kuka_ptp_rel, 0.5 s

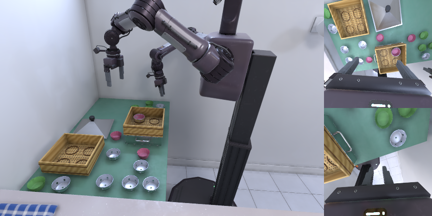R joints 101 46 -120 101 -75 13 143, 422 -245 186, -23 0 -97, 0 -100 0, 25. L joints 128 18 -127 80 -74 39 146, 560 135 396, 0 0 -100, 0 -100 0, 110. Torso joints 847. Base. Camera 65 900 715, 26 -84 -47, -95 -32 3

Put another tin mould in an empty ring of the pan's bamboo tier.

R: PTP_REL {A1 -1.15, A2 -0.15, A3 -1.06, A4 -2.64, A5 0.97, A6 -0.44, A7 -3.87}
L: PTP_REL {A1 -0.06, A2 -0.11, A3 -0.05, A4 -0.18, A5 0.01, A6 0.06, A7 -0.07}
